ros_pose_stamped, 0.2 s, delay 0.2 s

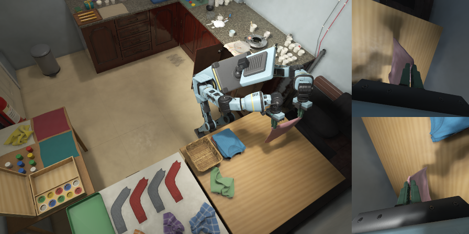R 638 -50 1109, 41 1 -91, -91 0 -41, 6. L 646 173 1110, 42 1 -91, 91 1 42, 5. Base. Camera 1049 -1008 2361, -50 27 -83, 44 90 3
right_pose: {position: {x: 0.6385, y: -0.0504, z: 1.1087}, orientation: {x: -0.692, y: 0.690, z: -0.146, w: 0.153}}
right_gripper: {position: 0.0056}
left_pose: {position: {x: 0.6456, y: 0.1731, z: 1.1102}, orientation: {x: 0.687, y: 0.694, z: 0.155, w: 0.147}}
left_gripper: {position: 0.0050}
base: {forward: 0.0000, left: 0.0000, turn_left: 0.000}

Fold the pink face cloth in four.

right_pose: {position: {x: 0.6388, y: -0.0517, z: 1.1089}, orientation: {x: -0.691, y: 0.691, z: -0.147, w: 0.153}}
right_gripper: {position: 0.0070}
left_pose: {position: {x: 0.6456, y: 0.1721, z: 1.1104}, orientation: {x: 0.688, y: 0.694, z: 0.157, w: 0.146}}
left_gripper: {position: 0.0027}
base: {forward: -0.0058, left: 0.0408, turn_left: 0.000}
